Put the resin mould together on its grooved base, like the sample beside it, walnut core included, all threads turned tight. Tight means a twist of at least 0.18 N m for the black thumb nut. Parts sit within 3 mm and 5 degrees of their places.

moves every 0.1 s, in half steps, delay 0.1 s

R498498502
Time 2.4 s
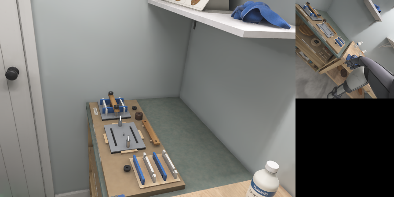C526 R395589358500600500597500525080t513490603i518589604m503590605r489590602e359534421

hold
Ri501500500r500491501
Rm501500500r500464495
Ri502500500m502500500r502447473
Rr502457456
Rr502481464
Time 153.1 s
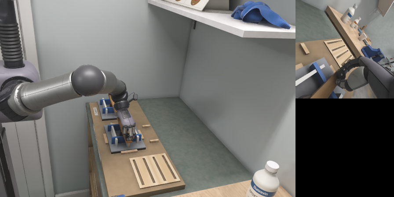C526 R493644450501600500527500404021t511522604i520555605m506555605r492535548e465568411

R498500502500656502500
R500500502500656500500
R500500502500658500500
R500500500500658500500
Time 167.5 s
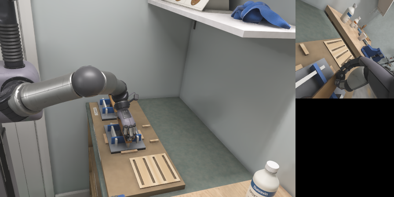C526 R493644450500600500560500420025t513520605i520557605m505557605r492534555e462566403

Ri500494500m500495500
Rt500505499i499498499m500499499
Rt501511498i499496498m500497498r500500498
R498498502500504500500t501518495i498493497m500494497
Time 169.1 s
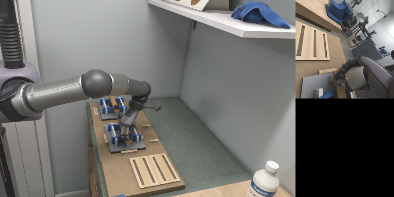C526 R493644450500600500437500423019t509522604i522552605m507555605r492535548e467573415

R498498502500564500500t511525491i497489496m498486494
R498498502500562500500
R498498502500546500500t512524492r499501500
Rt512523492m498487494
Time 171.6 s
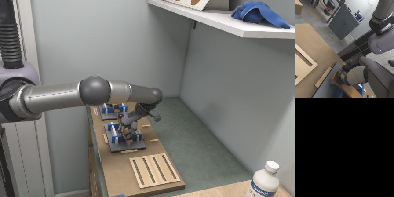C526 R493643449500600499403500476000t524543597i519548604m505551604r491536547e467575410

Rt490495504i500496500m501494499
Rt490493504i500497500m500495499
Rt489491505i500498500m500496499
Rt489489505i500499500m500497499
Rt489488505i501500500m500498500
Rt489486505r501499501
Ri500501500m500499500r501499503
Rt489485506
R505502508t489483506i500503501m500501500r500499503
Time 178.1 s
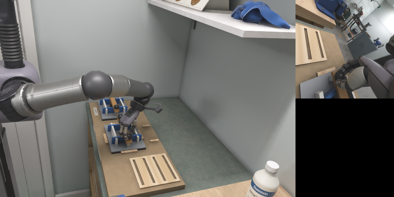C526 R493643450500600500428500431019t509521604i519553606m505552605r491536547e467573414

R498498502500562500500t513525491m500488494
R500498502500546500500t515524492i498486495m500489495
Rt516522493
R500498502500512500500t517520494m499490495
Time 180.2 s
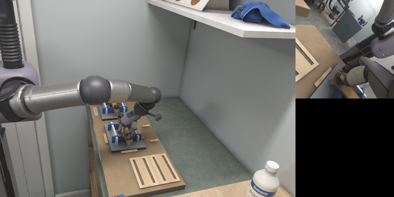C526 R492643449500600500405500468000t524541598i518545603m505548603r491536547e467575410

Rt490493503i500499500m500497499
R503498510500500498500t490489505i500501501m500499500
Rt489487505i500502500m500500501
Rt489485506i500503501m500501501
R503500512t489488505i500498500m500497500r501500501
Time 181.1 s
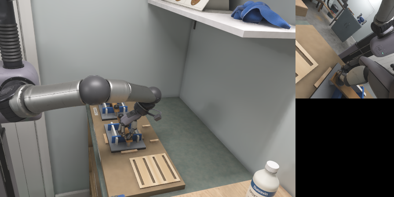C526 R492643449500600499405500470000t524539599i520547605m506549605r491535550e467575410

Rr500499503
R505502512t492485505i500501500m500499500
R507502509t492483505i500504501m500502500r500500502
R507502505t491480505i501510501m500509500r500500502
R506502503t491478505i500514500m500512500r500500503
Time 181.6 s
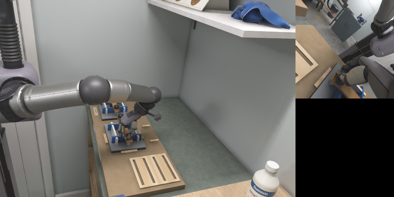C526 R492643449500600500405500470000t525537600i520549606m506551606r492534553e467575410

R506502501t489485505i500504500m500503500
Rt488474504i500508499m500507499
Rt486469504i500506500m500506500
Rt484465503m500506500
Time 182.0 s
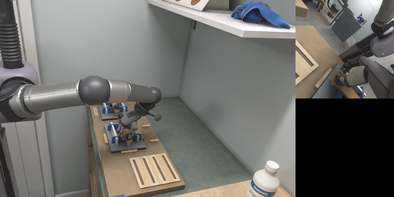C526 R492643448500600499405500470013t521535601i520560605m506560605r492534555e467575409

Rt483463501i500503500
Rt482460500
Rt481458498
Rt483466495
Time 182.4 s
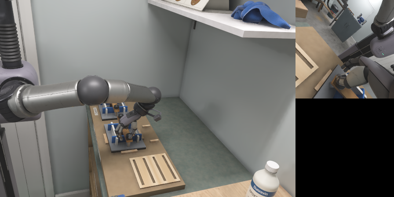C526 R493643448501600500405501470043t510508604i520564605m506564606r492534556e467575410

Rt503506501
Rt510518504
Rt510519504
Rt506512501
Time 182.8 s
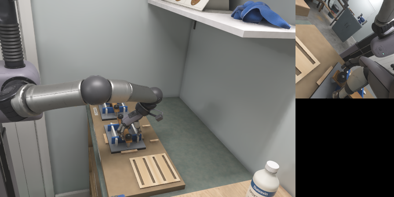C526 R494643449500600500405500469047t509505604i520565605m506564606r492534556e467575410

hold
hold
hold
Rt500501500
hold
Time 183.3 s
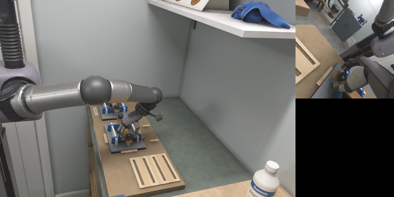C526 R494644449500600500405500469038t512514605i520565605m506564606r492534556e467575410

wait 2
R498498504500466500500t500503500i500498500m500498500
R501498508500432500500t501508499i500496500m499496499r500500499
R499498512500406500500t500503500i500498500m500498500r500499500
R499496512500396500500t501507499i500496500m500496499r500500498
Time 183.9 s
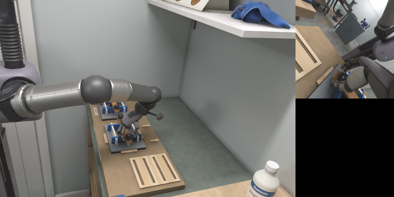C526 R494644449500600500414500449031t513518604i520562605m505562605r492534555e467574413

R497496510500394500500t500504500i500495500m500495500r500500501
R495496507498398500500i500495500r500500501
R494498505498426500500t499498500i500494500m500496500r500500501
R494498505i500495500m500501500
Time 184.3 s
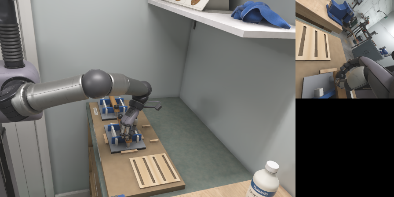C526 R494643451500600500457500410024t514521605i520557605m505558605r492534556e466571416

Rt499501500i500499500m500499500
Rt500507499i499497499m500497499r500500499
Rt501512497i499495498m500495498r500500497
Rt501509498m500496499
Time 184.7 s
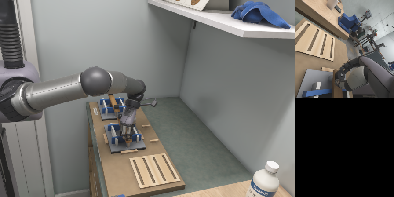C526 R493643451500600500467500405022t513521604i520556606m505557605r491534555e466570416

R498498502500512500500t501514496i499491497m500493497
R498498500500536500500t502522493i498487496m499489496r500500498
R498498502500558500500t502525491i498486496m499488495r500500498
R498498502500570500500t503526490i498485495m499487495r500500498
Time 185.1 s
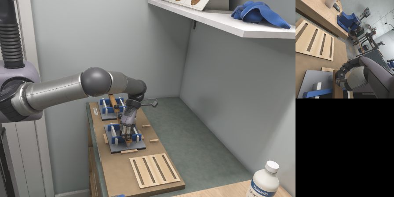C526 R493643451500600500457500410020t512523604i520555605m505556605r492534552e467571416

R498498502500574500500t506527489i497485495m500486494r500500498
R496498502500574500500t508530487i497484494m500483493r500500498
R496498504500562500500t511532485i496483493m500481492r500501498
R497498506500540500500t514532485r500501498
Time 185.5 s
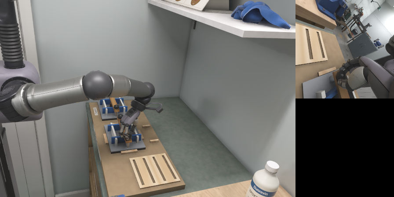C526 R494643450500600500425500434018t505525603i521553605m506557605r492534549e467574415

Rt516532485i496484494m498480491
Rt517532485r500501499
Rt518531486i497484494m495481491r500501499
Rt519529487i497485494
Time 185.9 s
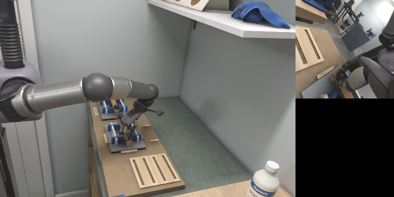C526 R494643451500600500418499443017t504525603i521553605m510557605r491535548e468574415

R496498504t519528488i497486495m496482492r500501499
Rt518527489m500486494
Rt517526489m500488495
Rt517526489
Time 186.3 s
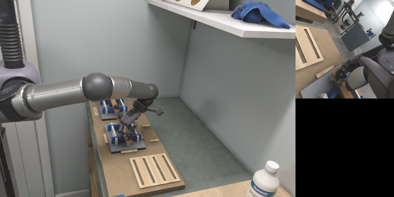C526 R493643451500600500418500443017t508524604i522555605m505555605r491537547e468574414

Rt517525490
Rm500489495
Rt517524490
hold
Rt512519494i496488496m500492497
Rt504506499i498496499m500497499
Rt500499500i500501500m500501500
R500498502t500498500i500502500m500502500
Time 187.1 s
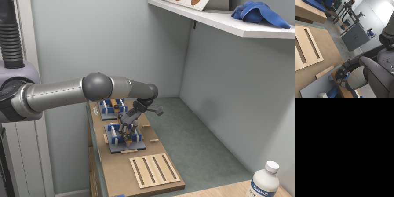C526 R493643451500600500418500443020t507523604i522556606m505556605r491537547e467574414

Rt501497500i500503500m500503500
Rt502496500i500504500m499503500
Rt503492500i499507499m500508500r500499504
Rt503494500i499505499m500506500r500497505
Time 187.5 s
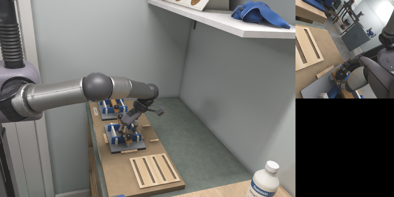C526 R494643451500600500417500444030t509518604i522561605m504561605r491536547e468574414

Rt503496501i498503500m501503500r500498506
Rr500499505
Ri499500500
Rr500500502
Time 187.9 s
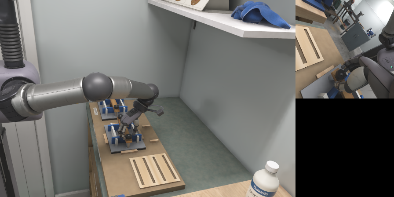C526 R493643451500600500417500444037t512514605i520564605m505564605r492534554e468574414

R498494500t501501500
R498478500500494498500r500500501
R498456502500484498500t501496499i500504500m500504500
R498428502500452500500t500488500i500512500m500512500
R496408502500422500500e467426517
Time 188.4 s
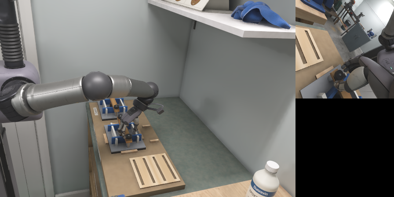C526 R494639451500600500420500439040t513513604i520566605m505566605r492534555e466571414

R496396502500402500500i500507500e448398527
R496396502498398498500e436390526
R496408500498408500500e435404518
R498424500498422500500e444428505
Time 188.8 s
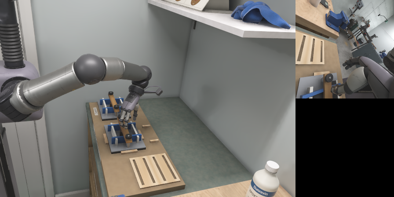C526 R493623451501600501462501407060t512503605i520576605m505575605r492534555e458555418

R498444498498442500500
R498462500500460500500
R498478500500478500500
hold
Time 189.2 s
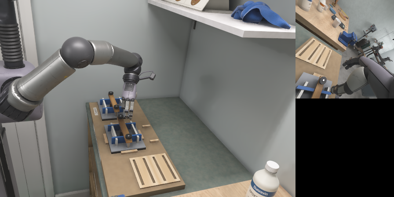C526 R493614451500600500494500400060t512503605i520576605m505575605r492534555e452549417

hold
R498498502
hold
hold
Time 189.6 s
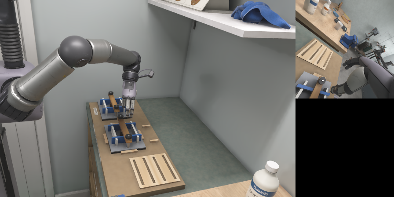C526 R493613451500600500497500400060t512503605i520576605m505575605r492534555e452548417

hold
hold
hold
hold
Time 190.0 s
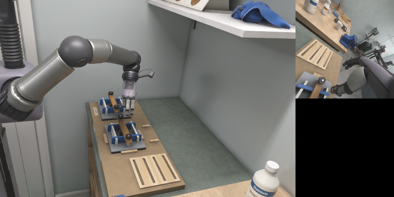C526 R493613451500600500497500400060t512503605i520576605m505575605r492534555e452548417

hold
hold
hold
hold
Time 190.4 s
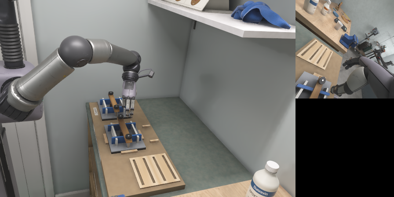C526 R493613451500600500496500400060t512503605i520576605m505575605r492534555e452548417

done
